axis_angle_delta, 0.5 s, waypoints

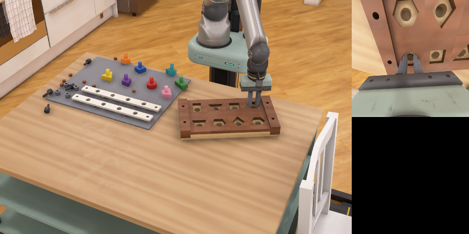R 416 314 44, 0 0 -100, 47 -88 0, 15. Camera 1871 694 1098, -72 -35 -60, -43 90 -1

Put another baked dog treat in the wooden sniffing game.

position: 0.4 -2.6 3.6; rotation: 0.09 -0.04 -1.00 3.7
